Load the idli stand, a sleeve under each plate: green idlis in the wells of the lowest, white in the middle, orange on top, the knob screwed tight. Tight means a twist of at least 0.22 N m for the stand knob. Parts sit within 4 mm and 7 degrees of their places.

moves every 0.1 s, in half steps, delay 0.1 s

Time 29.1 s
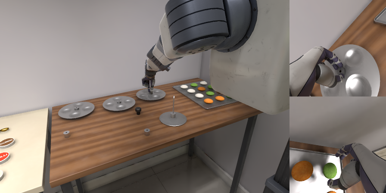C525 R625609499500600500600500491066t515506624i524587625m506588625r490540566l479539560e658521461 L503617517500600500516500401016t515469625i524439625m506438626r490460566l478461560e512539416

Lr500500498l501500498
Lt501494498i499505499m500506498r500500497
Lt500495499l500500498
Lt500496499i500503500r500499498l500500498
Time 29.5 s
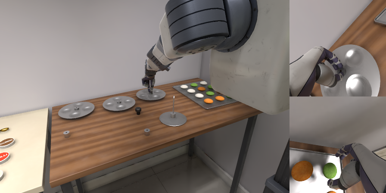C525 R625609499500600500600500491066t515506624i524587625m506588625r490540566l479539560e658521461 L503617517500600500516500401009t516465623i523442624m507439625r490460564l479461557e512538416

Lt500495499i500503500m499505499r500499498
Lt500493498i500503499m499505498r500499498
Lt501492498i499503499m499505498l500499499
Lt501491497i499503499m500506498r500499498l500499499
Lt502490497i499504499l500499499
Lt502489496m500507497l500500499
Lt502487496i499505498r500500498l500500499
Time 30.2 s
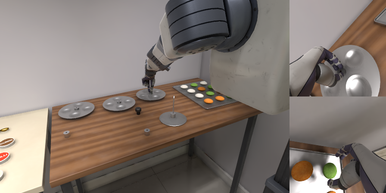C525 R625609499500600500600500491066t515506624i524587625m506588625r490540566l479539560e658521461 L503617517500600500516500401008t515465624i523443625m506439625r490458559l478460554e512538416

Lt502486495m500508497l500500498
Lt502485494i499506497m500508496r500499498
Lt502488495i499504498m500507497r500500499
Lt501498499i500497500m500500499r500500502l501500502
Lt500509501i501488501m500492500r500501505l501501504
Lt500513501i501486501m500489500r500501504l500501503
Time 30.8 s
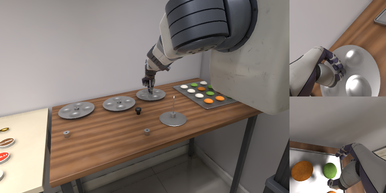C525 R625609499500600500600500491066t515506624i524587625m506588625r490540566l479539560e658521461 L503617517500600500516500401011t515465623i523440624m506438625r490459561l479460555e512539416

Lt500515502i500488501m500490501
Lt500511501r500500502l500500502
Lt500503500m500499500
Lr500500502
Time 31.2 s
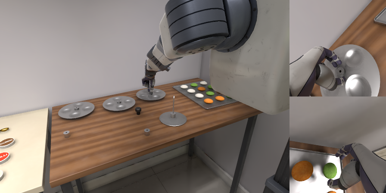C525 R625609499500600500600500491066t515506624i524587625m506588625r490540566l479539560e658521461 L503618516500600500516500401035t515479624i523428625m506429625r490459564l478460558e512539416

Lr500500502l500500502
Lt500499500
Lr500501501
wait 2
L499502499e491508494
Le486514492
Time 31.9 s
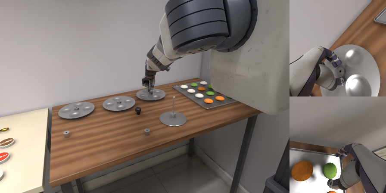C525 R626609499500600500600500491066t515506624i524587625m506588625r490540566l479539560e658521461 L502618516500600500516500401034t515478624i523428625m506429625r490460566l478461560e511539416

hold
L500502500
hold
hold
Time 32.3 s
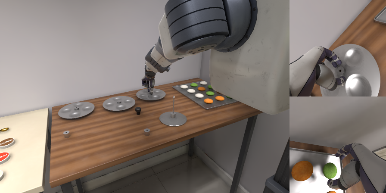C525 R625609499500600500600500491066t515506624i524587625m506588625r490540566l479539560e658521461 L502618516500600500516500401034t515478624i523428625m506429625r490460566l478461560e510540415

Lt500495500i500506500m500505500
Lt500489500i500512500m500511500
Lt500489500i500512500m500511500
Lt500496499i500502499m500501499
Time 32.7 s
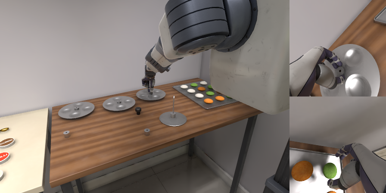C525 R625609499500600500600500491066t515506624i524587625m506588625r490540566l479539560e658521461 L502618516500600500516500401019t515471625i524437626m506437626r490460566l478461560e510540415

Lt501488496i499504497m500504497r500499498l501500498
Lt502477491i498509496m499509495r500500497
Lt503473489i498513496m499512495l501500497
Lt502481493i499508498m500508497r500500497
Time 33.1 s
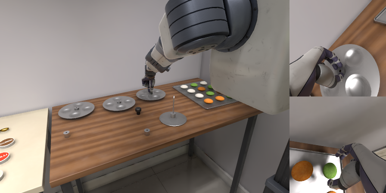C525 R625609499500600500600500491066t515506624i524587625m506588625r490540566l479539560e658521461 L503618516500600500516500401010t515464622i523441624m506438624r491460564l479460558e510540416

Lt502483493i499507497m500509496r500500497l500500498
Lt503482493l500500498
Lt502481492i499507497m499510496r500500497l500500498
hold
Lt502488495i500503499m500505497r499500500
L499504499t501503500i500495501m500497500r500500502l500500502
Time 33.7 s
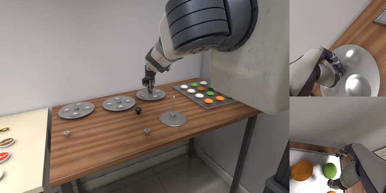C525 R626609499500600500600500491066t515506624i524587625m506588625r490540566l479539560e658521461 L503618516500600500517500401009t515464622i523441623m506438624r490460559l479460554e510540416

Lt500513502i501489502m501492501r499499505l500502503
Lt500515502i501487502m500491501
Lt499517502i501490501m500493501r500499503l501501502
Lt500508501i500496500r500500502
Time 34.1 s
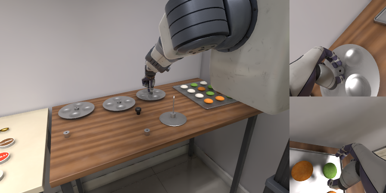C525 R625609499500600500600500491066t515506624i524587625m506588625r490540566l479539560e658521461 L502618516500600500516500401033t515477624i524429625m506429625r490459564l479462558e510540415

Lt500501500i499500500
Lt500498500i500501500l500499501
Lr500500501
hold
Ll500500501
hold
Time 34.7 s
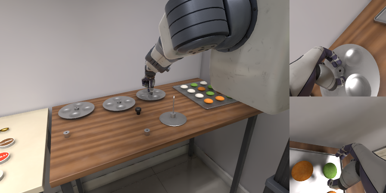C525 R625609499500600500600500491066t515506624i524587625m506588625r490540566l479539560e658521461 L502618516500600500516500401035t515478624i524428625m506428625r490459566l479461559e510540416

hold
L501502499e494506497
L501504499e493510496
L500506497499498501500e496504496
Le500500497
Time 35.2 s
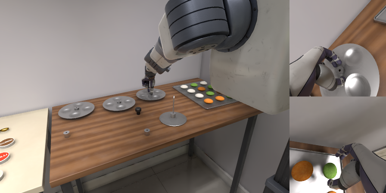C525 R625609499500600500600500491066t515506624i524587625m506588625r490540566l479539560e658521461 L503619516500600500517500401035t515478624i524428625m506428625r490459566l479461560e509541415

hold
hold
Lt500495500i500506500m500505500
Lt500489500i500512500m500511500
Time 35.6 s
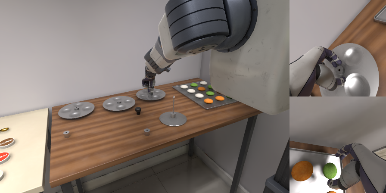C525 R625609499500600500600500491066t515506624i524587625m506588625r490540566l479539560e658521461 L502619516499600500517500402033t515477624i524429625m506429625r490459566l479461560e509541415

Lt500489500i500512500m500511500
Lt500499500i499501500m500500499
Lt501491497i499502498m500501498r500500498l500499498
L500500500t502479492i498507496m500507496r500500497l501500497
